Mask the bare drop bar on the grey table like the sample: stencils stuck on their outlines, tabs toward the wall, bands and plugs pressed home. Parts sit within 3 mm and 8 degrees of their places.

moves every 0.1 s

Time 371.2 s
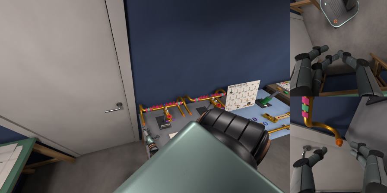C547 R503707347466517592547588501059t500461645i512538646m488538646e554634257 L427690222503600500503500400008t500506644i512467646m488495645e464619155 E462547

R512490481501476461500
R511491485501475461500
R509492487501475462500
R507493490502477468500
R505494491501480475500
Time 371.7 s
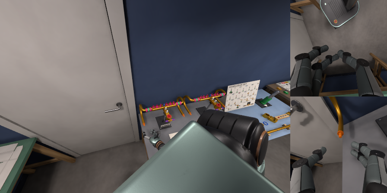C547 R507703339450544574585543532062t500459645i512539646m488539646e573626247 L426690223503600500503500400008t500506644i512467646m488495645e464619155 E462547

R503496494501486484500
R502497497501492492500
R502498500500496496500
R502499500500497497500
R502499499500497497500
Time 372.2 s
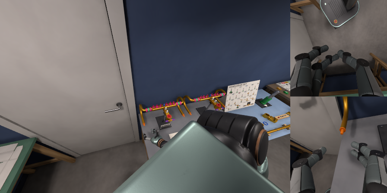C547 R509703337447553567585527545062t500459645i512539646m488539646e578624248 L426690223503600500503500400008t500506644i512467646m488495645e464619155 E462547

R501499498501496497500
R500498498501495497500
R500499498500495497500
R501499499500496497500
R501499499500496497500
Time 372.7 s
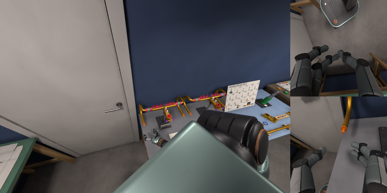C547 R509702336446556563583522552062t500459645i512539646m488539646e580623248 L426690223503600500503500400008t500506644i512467646m488495645e464619155 E462547

R501499499501496496500
R503497497501491492500
R505496493502482485500
R508494490503472479500
R510493487503465475500
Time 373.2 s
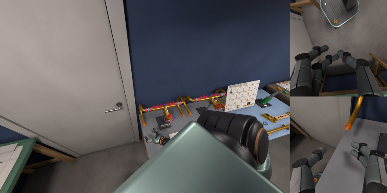C547 R511701333444565551570504571062t500459645i512539646m488539646e586621251 L426690223503600500503500400008t500506644i512467646m488495645e464619155 E462547

R511493486504460474500
R511493485505459476500
R512492484505458477500
R512491482505458478500
R513491482506457479500
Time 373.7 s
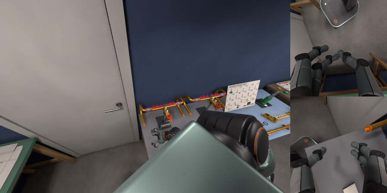C547 R517698324452586519502480598062t500459645i512539646m488539646e597616262 L426690223503600500503500400008t500506644i512467646m488495645e464619155 E462547

R514491481506456479500
R514491481506455480500
R514491480505455481500
R515491480505455482500
R516490479504455483500
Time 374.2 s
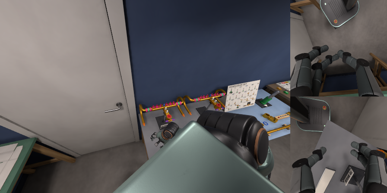C547 R525694313477597500426483565062t500459645i512539646m488539646e596617262 L426690222503600500503500400008t500506644i512467646m488495645e464619155 E462547

R514491481503460485500
R511493485502467488500
R508495489502476491500
R506497493501483494500
R503498496500491496500
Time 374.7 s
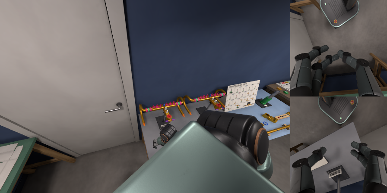C547 R531690306498600497401498517062t500459645i512539646m488539646e588620253 L426690223503600500503500400008t500506644i512467646m488495645e464619155 E462547

hold
R500500500500499500500
hold
hold
hold
hold
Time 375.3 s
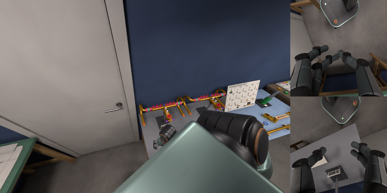C547 R531690306499600497401500514062t500459645i512539646m488539646e587620252 L426690223503600500503500400008t500506644i512467646m488495645e464619155 E462547

R500499501
R499499501
hold
hold
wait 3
R500500501
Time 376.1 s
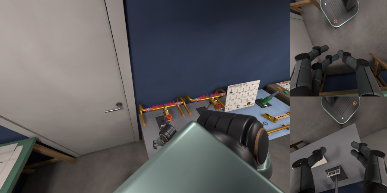C547 R531690306499600497401500514062t500459645i512539646m488539646e587621252 L426690223503600500503500400008t500506644i512467646m488495645e464619155 E462547

hold
hold
hold
hold
hold
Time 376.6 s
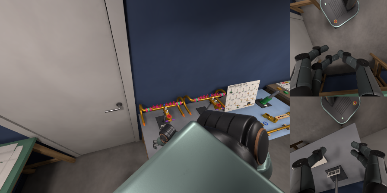C547 R531690306499600497401500514062t500459645i512539646m488539646e587621252 L426690223503600500503500400008t500506644i512467646m488495645e464619155 E462547

hold
hold
hold
hold
hold
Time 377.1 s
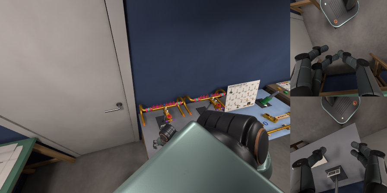C547 R531690306499600497401500514062t500459645i512539646m488539646e587621252 L426690223503600500503500400008t500506644i512467646m488495645e464619155 E462547

done
